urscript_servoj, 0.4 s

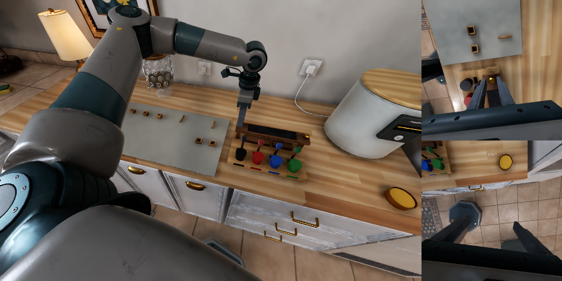R joints 157 78 -129 129 -64 103 -130, 370 -426 1226, 0 0 -100, 0 -100 0, 128. L joints 103 35 -107 102 -81 79 -10, 606 169 1054, 0 0 -100, 97 26 0, 30. Torso joints 783. Base. Head 30 50. Camera 122 37 1504, 56 32 -77, 50 -87 0
servoj([2.7404, 1.3613, -2.2537, 2.2540, -1.1092, 1.8014, -2.2736]) # right
rq_move(0) # right
servoj([1.8051, 0.6039, -1.8678, 1.7850, -1.4218, 1.3724, -0.1678]) # left
rq_move(196) # left
set_torso([0.783])
set_base([0.000, 0.000, 0.0000])
set_head([0.5228, 0.8702])

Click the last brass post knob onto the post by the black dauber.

servoj([1.8118, 0.6035, -1.8631, 1.7825, -1.4138, 1.3804, -0.1703]) # left
set_base([0.000, 0.000, -0.0004])
